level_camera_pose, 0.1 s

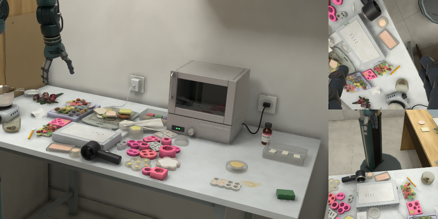R -352 479 1686, 11 97 20, -76 21 -62, 94, tips 0 -54 125, 10 54 125, -10 54 125. Camera 818, 2 33 94, 100 -7 0
R412620671511597520424521438094t500500500i500500500m500500500

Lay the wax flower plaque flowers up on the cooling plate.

R407616684512595528432529432102t500494497i500505498m500505498
